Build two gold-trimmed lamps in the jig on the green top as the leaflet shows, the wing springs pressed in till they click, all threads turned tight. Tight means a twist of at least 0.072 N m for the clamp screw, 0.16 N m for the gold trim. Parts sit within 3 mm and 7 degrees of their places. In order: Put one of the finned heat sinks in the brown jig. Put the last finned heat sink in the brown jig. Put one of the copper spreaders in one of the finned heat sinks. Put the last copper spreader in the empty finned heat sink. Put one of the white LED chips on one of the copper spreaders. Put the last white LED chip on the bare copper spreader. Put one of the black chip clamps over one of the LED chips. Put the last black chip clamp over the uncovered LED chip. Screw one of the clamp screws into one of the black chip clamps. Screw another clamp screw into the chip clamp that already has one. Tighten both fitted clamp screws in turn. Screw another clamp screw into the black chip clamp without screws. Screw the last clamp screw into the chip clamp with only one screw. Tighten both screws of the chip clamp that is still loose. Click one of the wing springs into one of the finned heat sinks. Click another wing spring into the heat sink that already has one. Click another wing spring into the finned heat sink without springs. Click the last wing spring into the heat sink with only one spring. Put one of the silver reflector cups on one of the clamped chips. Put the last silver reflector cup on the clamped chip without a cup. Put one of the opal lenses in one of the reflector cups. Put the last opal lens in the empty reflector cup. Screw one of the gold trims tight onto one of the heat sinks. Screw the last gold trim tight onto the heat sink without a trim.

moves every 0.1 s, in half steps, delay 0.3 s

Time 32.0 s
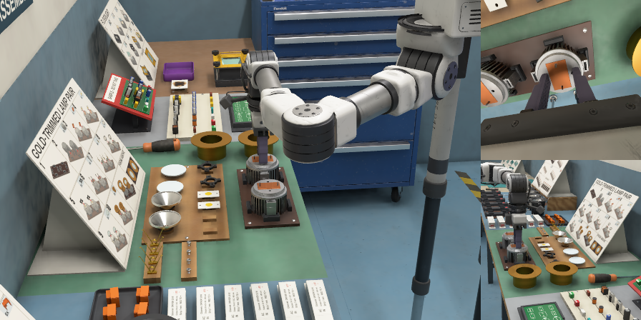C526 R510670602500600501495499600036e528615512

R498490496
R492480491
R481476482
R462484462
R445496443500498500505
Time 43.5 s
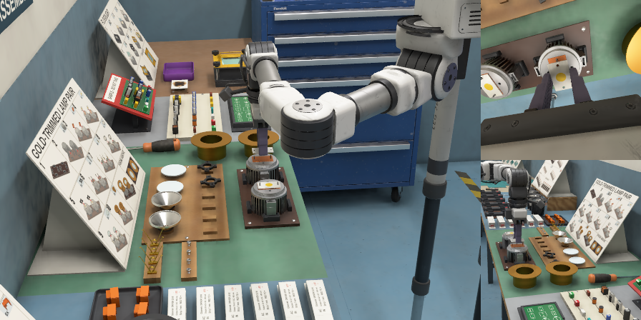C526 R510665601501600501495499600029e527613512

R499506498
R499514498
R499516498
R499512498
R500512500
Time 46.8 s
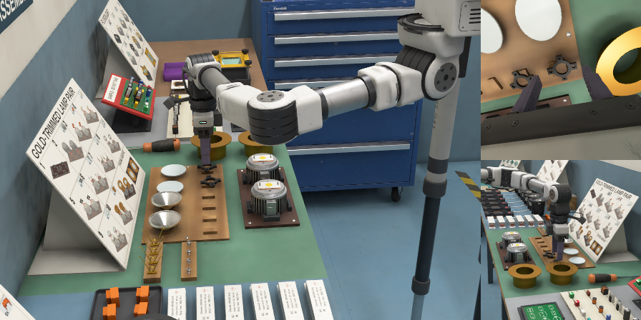C526 R475676617501600501498499600066e513617535

R501516502
R501530502
R501536502
R501530502
R501518502
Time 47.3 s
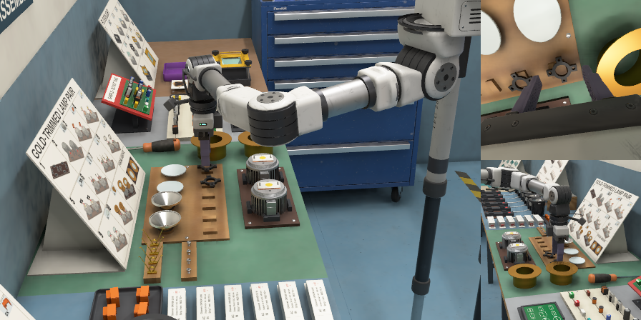C526 R475679618500600501498499600066e513618535

R500508500
hold
hold
R500500500500500500479
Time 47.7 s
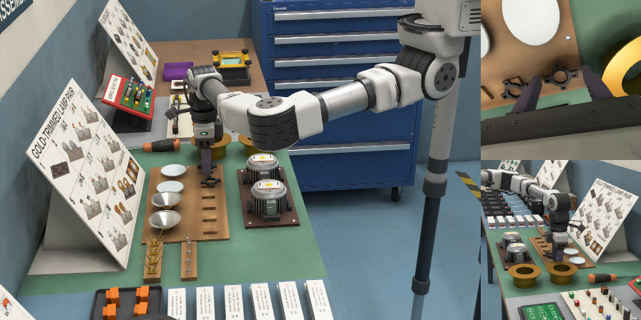C526 R475683618500600501498499600066e514620535

hold
hold
hold
hold
hold
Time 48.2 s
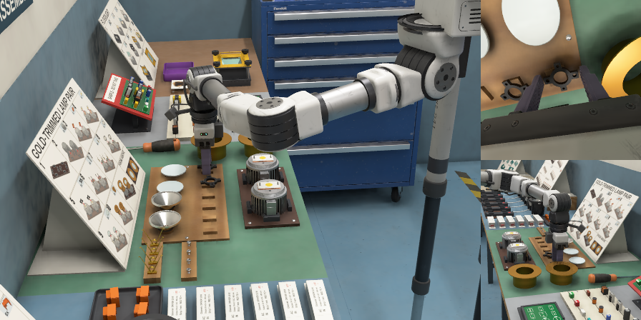C526 R475683618500600501498499600053e514620535

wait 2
R510476493
R523454488
R549442477500498500500
R572444466
R588448457501498497500
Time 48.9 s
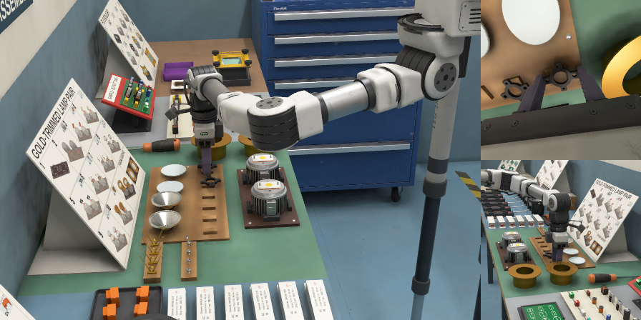C526 R477678617500600501498499600053e514618533

R594456455501498497500e538488437
R592464455499498498500e539496444
R586472458499498498500e538494448
R568484466499496498500
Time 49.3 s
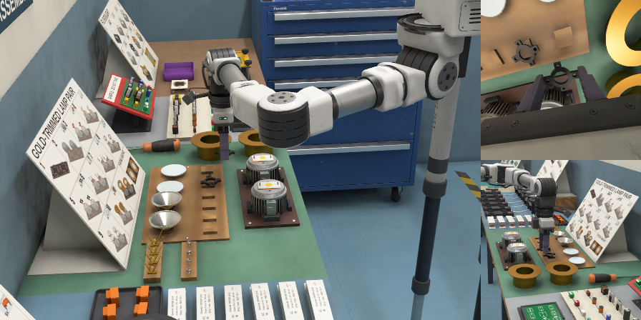C526 R492669610500600502497498600053e521613521

R547496477
R524500490
hold
hold
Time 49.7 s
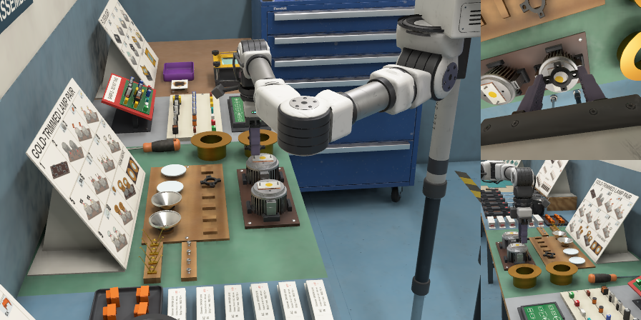C526 R508664602500600501494499600053e528612512

hold
R501512502
R501524502500498500500
R501522502
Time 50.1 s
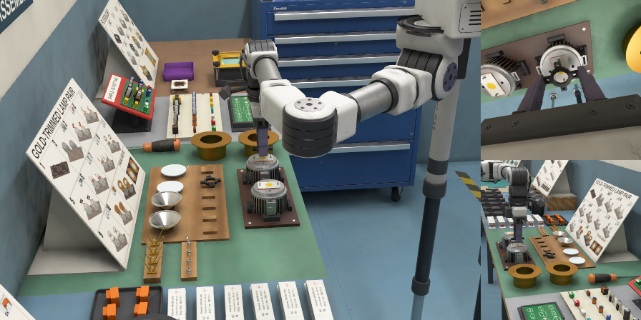C526 R510664601501600501494499600053e528612512

R500514500
R500510500
R500510500
hold
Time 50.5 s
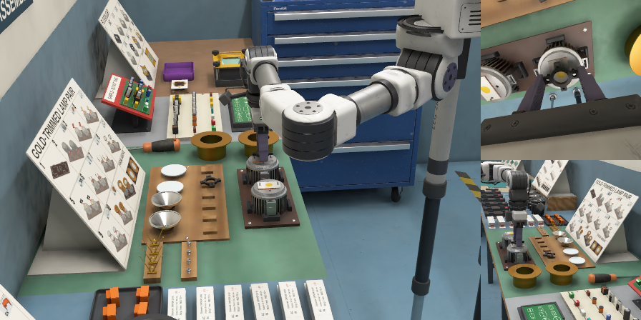C526 R510668601501600501494499600053e528614512

R500504500
hold
hold
hold
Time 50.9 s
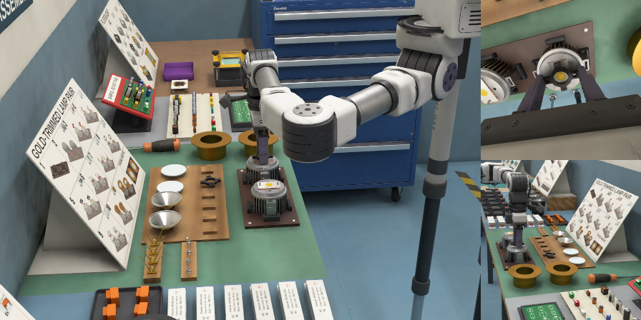C526 R510669601501600501493499600053e528615512

R500500500500500500510
R500500500500500500508
hold
hold
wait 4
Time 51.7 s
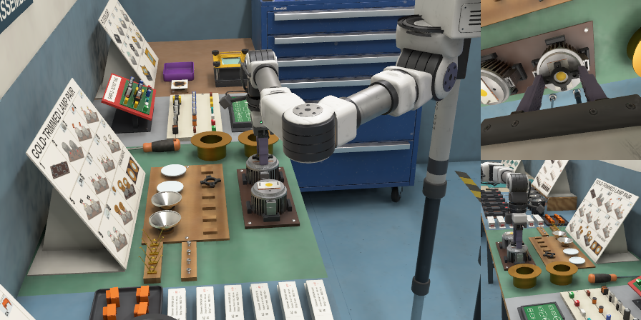C526 R510669601501600501493499600061e528615512

R491482500500498500500
R477468497500494500500
R449478494500490500500
R423498490500490500505
R410518489500492500500e488510516
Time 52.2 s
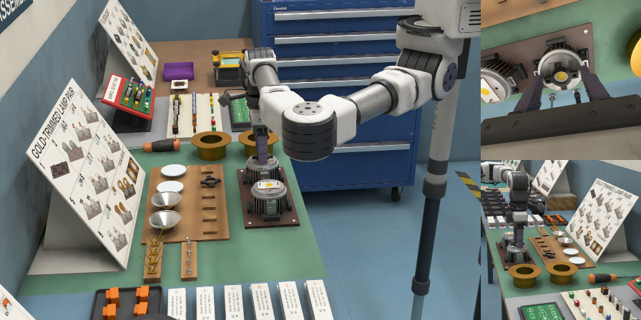C526 R508666601501600501492499600061e528613512

R409528487500492500500e486516519
R416536489500492500500e486518519
R426536491500492500500e486514519
R447534495500492500500e489514516
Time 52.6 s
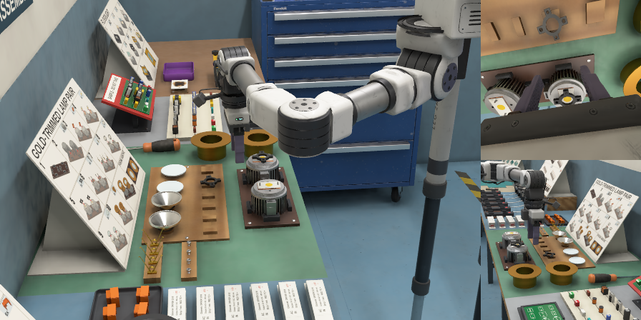C526 R488669598502600501484499599065e525614515

R467524495499492503500e495512509
R486514497499494503500e499508503
hold
hold
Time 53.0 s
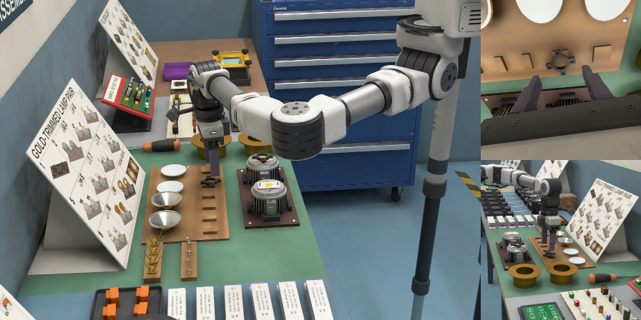C526 R478675597501600501478500598066e523617518

R500500500
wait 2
R501516502
R501532502
R501536502
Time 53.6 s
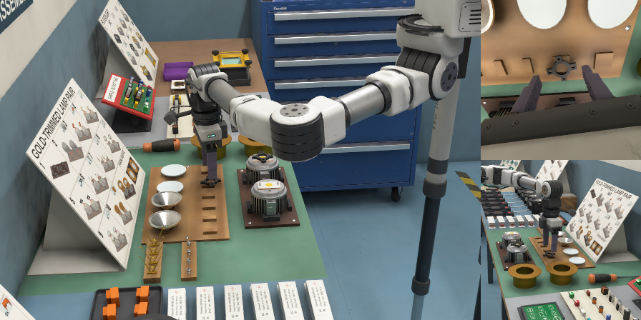C526 R478676597501600501478499597066e523617518

R500530500
R500518500
R500508500
hold
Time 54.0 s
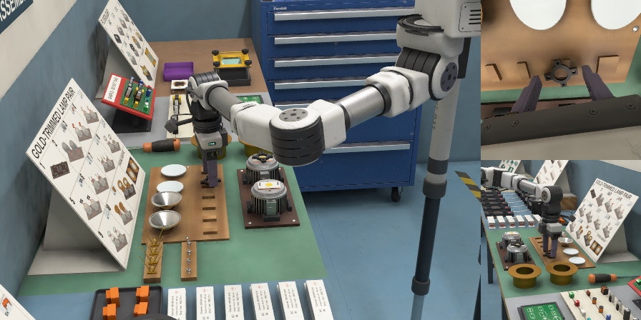C526 R478683597501600501478500598066e523620518

hold
R500500500500500500479
hold
hold
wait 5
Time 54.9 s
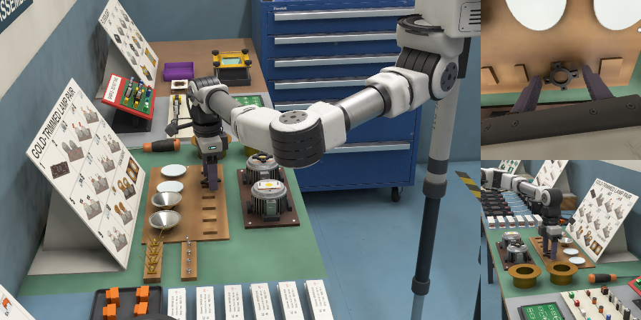C526 R478683597501600501478500598066e523621518

hold
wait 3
R508480492500502500500
R519460483500506500500
R538450466500508500500
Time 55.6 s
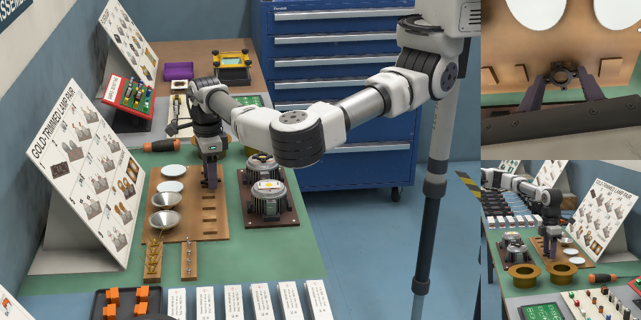C526 R478683597501600501478500598053e523621518

R554450450500508500500
R565454439500506500500
R570460435499506498500e566490436
R575466432499508498500e575494437
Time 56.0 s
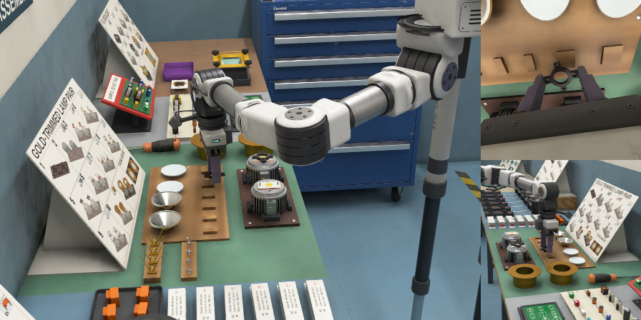C526 R484675592500600501482499598053e529616511

R575472432501508497500e582490438
R572476436499508498500e583490444
R566482441499508498500e578492455
R550490454500508500500
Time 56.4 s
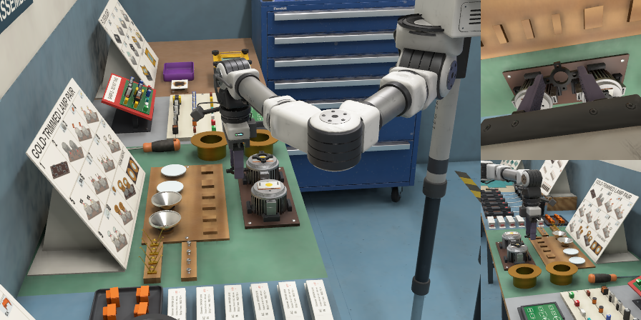C526 R499667578500600501487499599053e545613497

R535500470500506500500
R516502486
R505502496499502498500
hold
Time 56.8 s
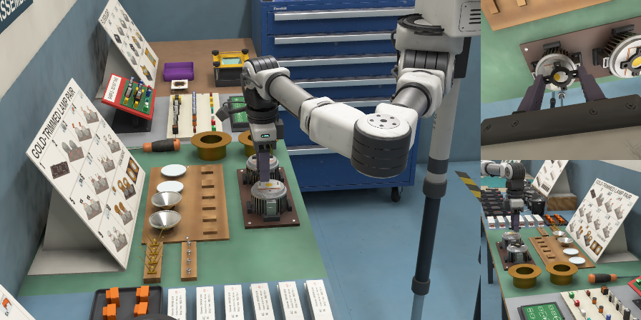C526 R511664567500600501493499600053e559612489

hold
R500510500
R500520500
R500520500
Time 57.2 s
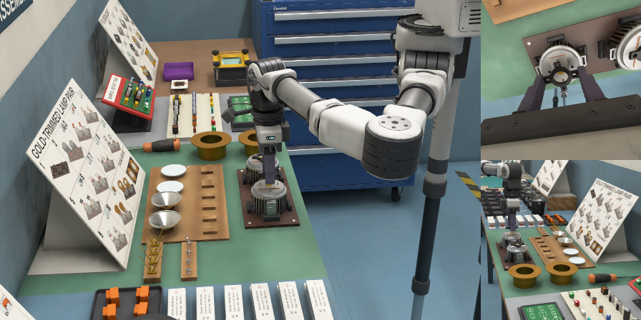C526 R512664566501600501494499600053e560612489

R500514500
R499510498
R499508498
R500506500
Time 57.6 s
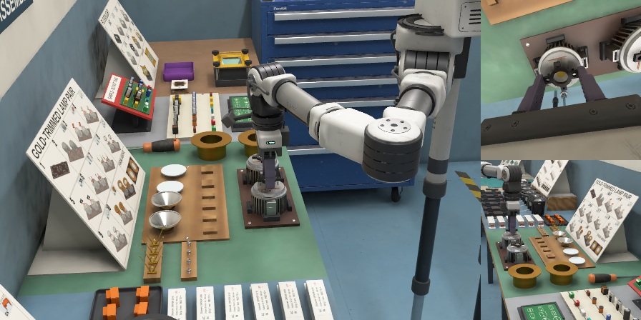C526 R512668566501600501494499600053e560614489

R500504500
hold
hold
R500500500500500500510
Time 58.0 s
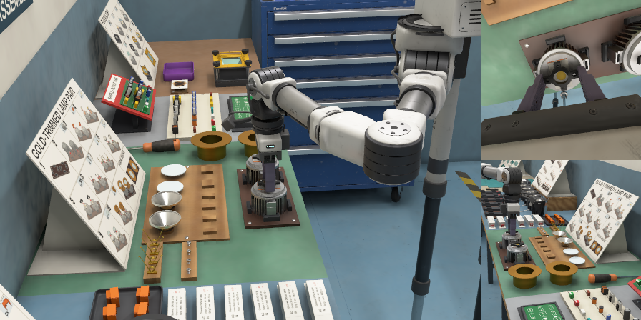C526 R512669566501600501494499600053e560615489

R500500500500500500508
hold
hold
hold
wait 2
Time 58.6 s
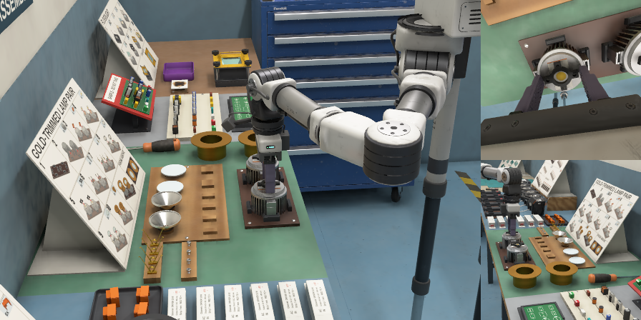C526 R512669566501600501494499600061e560615489

hold
R498480496
R490464491
R465472470
R440494448502500499460
R425510434500500500460
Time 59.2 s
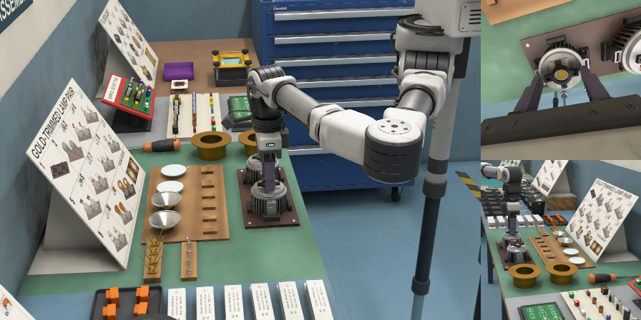C526 R510665564501600501494499600061e560613489

R423518433500500500460e500514500
R421522434500500500464
R422524436
R424526435
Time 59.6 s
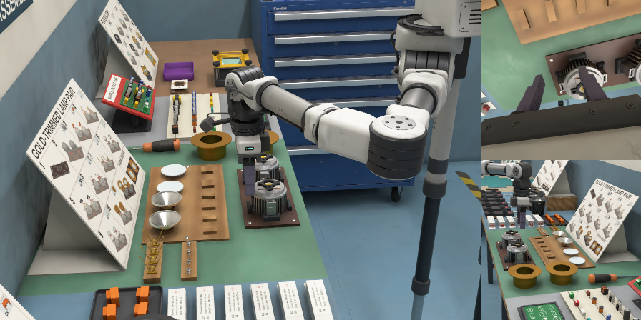C526 R497666553501600501494499600041e561613488

R425528434
R428530440
R435528446
R452524460
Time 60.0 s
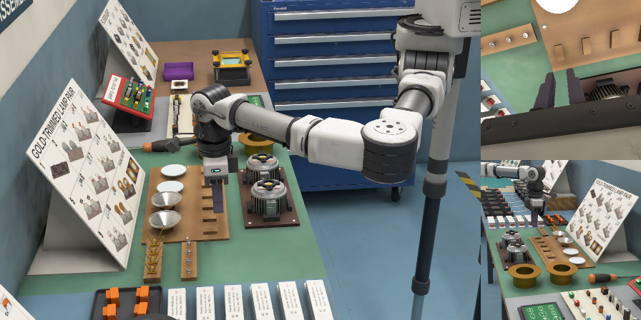C526 R479672537502600502494498600020e557615490

R468520472
R484512488
hold
hold
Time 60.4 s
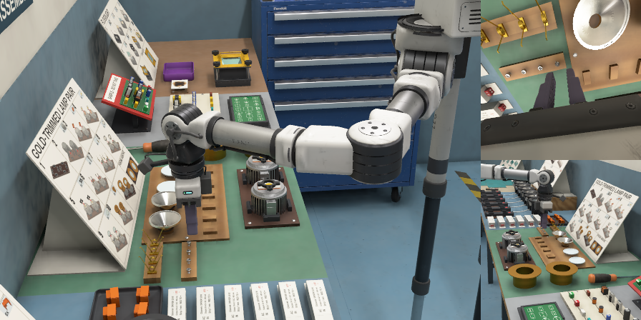C526 R470677530502600502494498600020e553616493

hold
hold
R499512503
R497524503
R497530503
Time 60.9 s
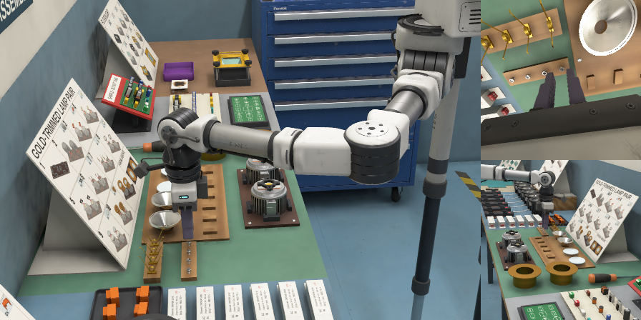C526 R470677529501600501494499600020e553616493

R498524501
R500514500
R500506500
hold
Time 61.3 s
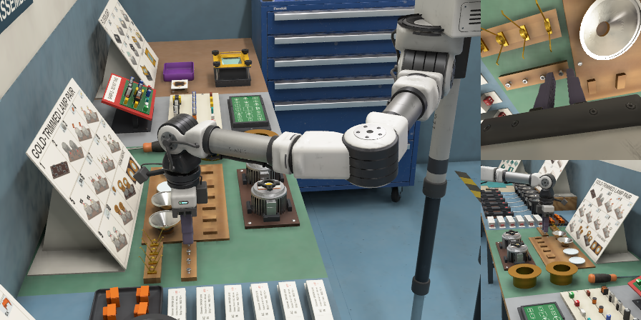C526 R469682530501600501494499600020e552619493

hold
R500500500500500500480
hold
hold
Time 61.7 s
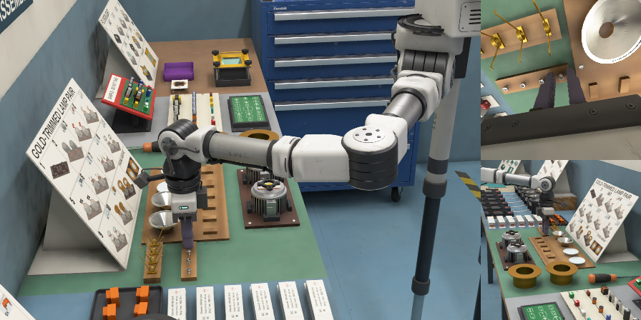C526 R469683530501600501494499600020e552619493

hold
hold
hold
hold
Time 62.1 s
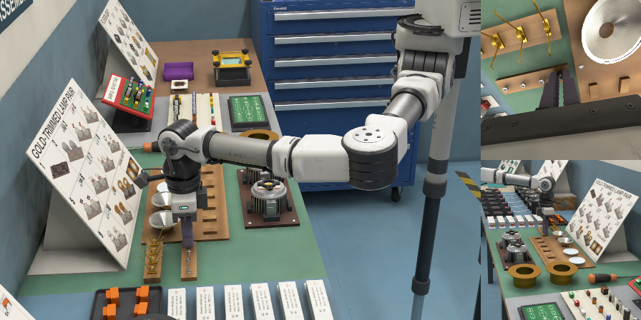C526 R469683530501600501494499600008e552619493

hold
R500486500
R502472504500492500500e504496498
R507470512500454500500
R515476524500414500500
R526478539499394498500
R534476553499392498500
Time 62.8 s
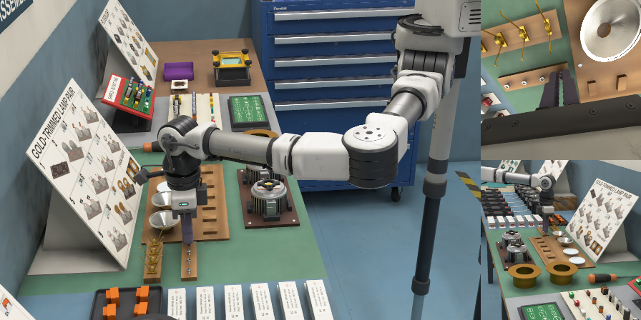C526 R469679530501600501488499599008e552618493

R538478562499390498500
R539478564499390498500e498508501
R540480567499390498500e493514505
R540482567499390498500
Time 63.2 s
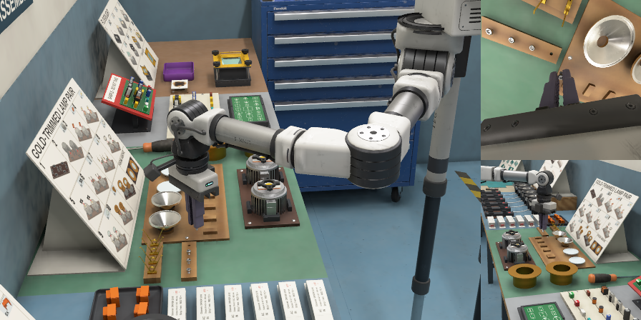C526 R475675539501600501423500564008e553618493

R540482567500388500500
R542482567502388499500
R540482567502390499500
R540484567499390498500
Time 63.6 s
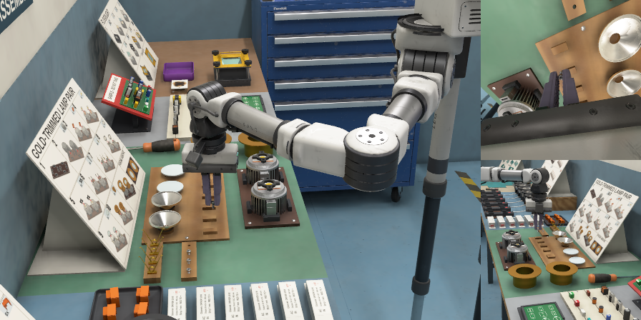C526 R484670553501600501401501489008e551620494

R540486567499390498500e471508519
R540486567499390498500e470500517
R542486567500388500500e470472515
R542484567500388500500e467468519
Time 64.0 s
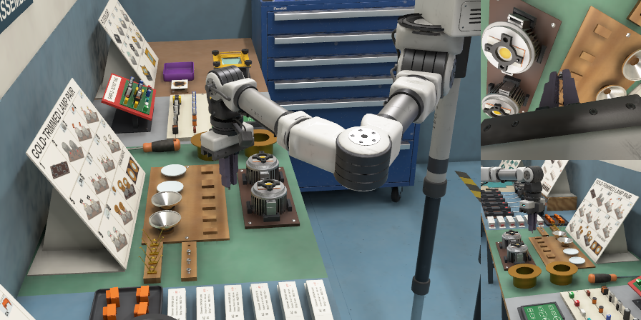C526 R494666570500600501447501415008e547621497

R542486567502390499500
R540488566501390497500
R535492559499388498500
R531494550499388498500
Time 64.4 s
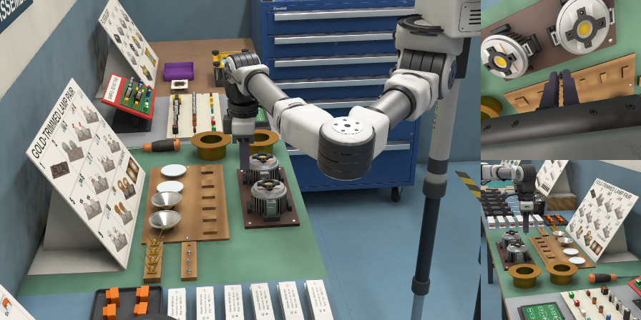C526 R503663584500600501524501403008e540616501

R523498538500390500500
R515502524500398500500e483504516
R507502512500434500500e492510508
R502500504501474497500e497504503
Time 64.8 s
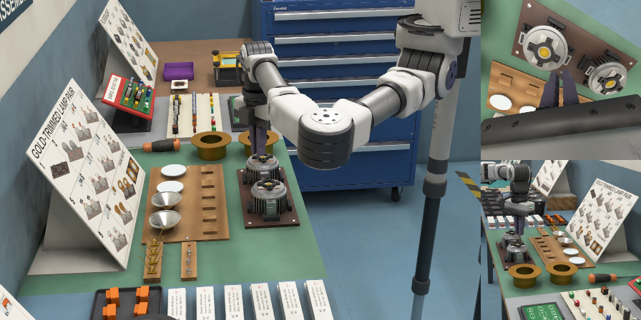C526 R509662595500600501587500450008e533615507

hold
R500502500500500500500
R500500500
hold
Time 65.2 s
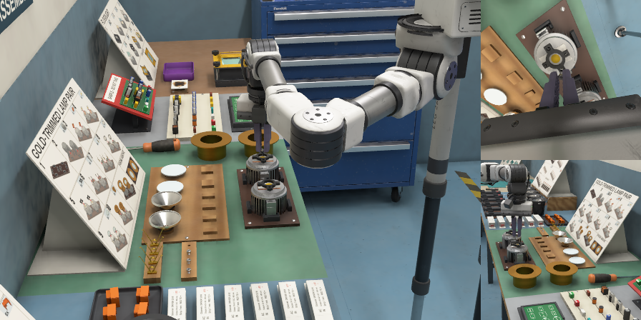C526 R510662596501600501598499478008e531616508

R500500500500498500500
R500504500500484500500
R502510499500474500500
R502512499500480500500
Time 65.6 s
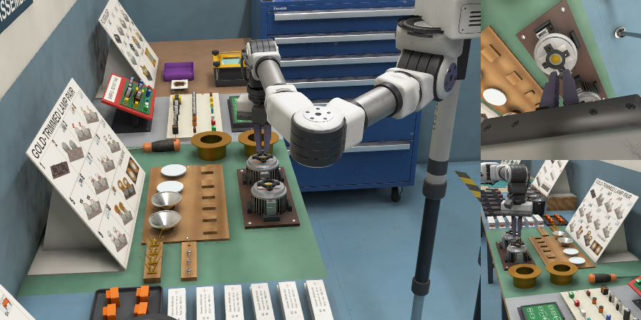C526 R510662596500600501598500478008e531615508

R500512500
R500514500
R500514500
R500512500
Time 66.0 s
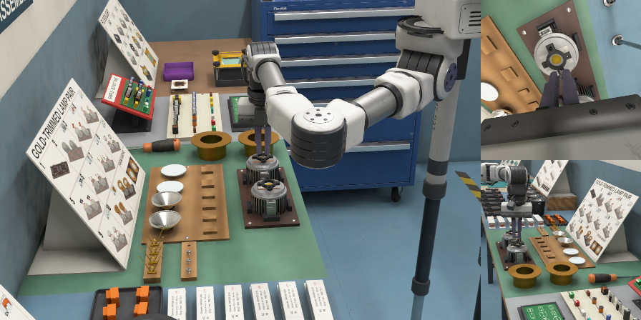C526 R510664596500600501600500491008e532616508

R500508500
R500504500
hold
hold
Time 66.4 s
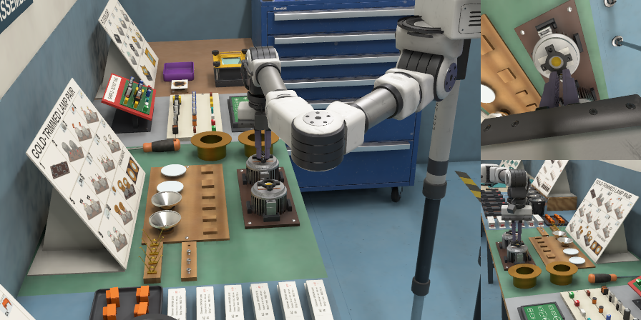C526 R510667596500600501600500491008e532618508

R500502500500548500500
R500502500500598500500e501498497
R499502498500622500500
R499502498500624500500
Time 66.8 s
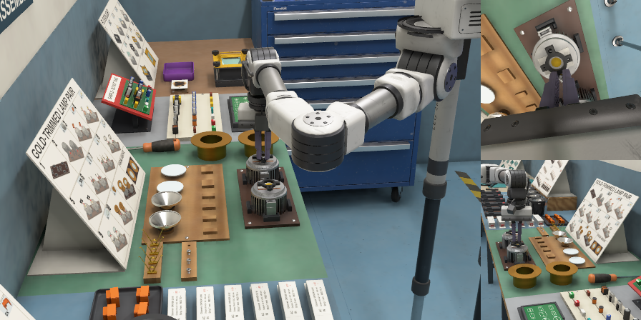C526 R510667596500600501595500469008e532617508

R499502498501622502500e504500498
R499502498501622502500
R499502498500622500500
R499502498500622500500
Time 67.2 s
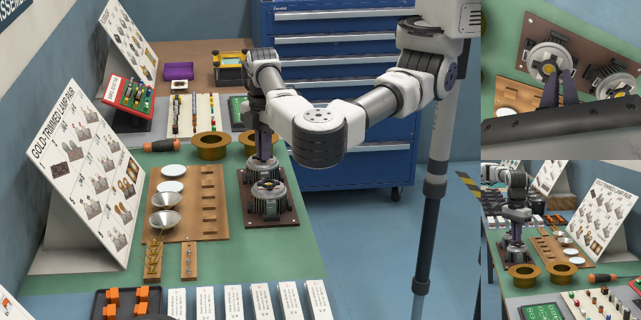C526 R510667596500600501545501411008e532616508

R499502498500622500500e500500500
R499502498501624502500
R497502499501624502500
R497502499500622500500
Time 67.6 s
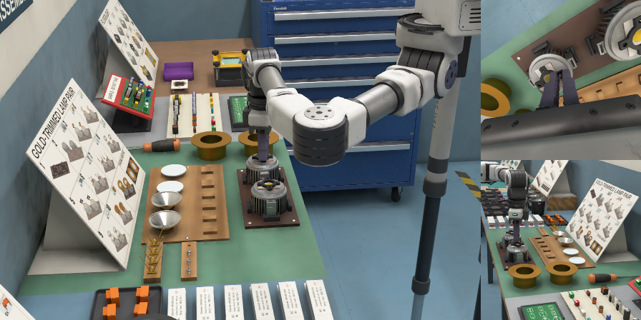C526 R510667596501600501459501409008e532615507

R498502501498622501500e497496499
R498502501501624502500
R498502501501624502500
R498502501500622500500
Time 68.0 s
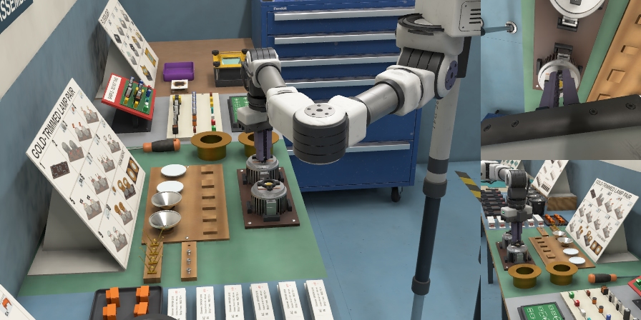C526 R510667596501600501403501475008e532614507

R498502501500622500500e498498501
R498502501500622500500
R499502503501622502500
R501502502501624502500
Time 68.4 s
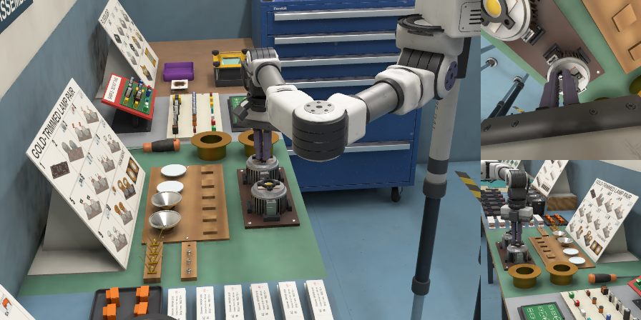C526 R510667596501600500420500561008e532612507

R501502502500624500500e501504497
R500502500500622500500
R501502502500622500500
R500502500500622500500
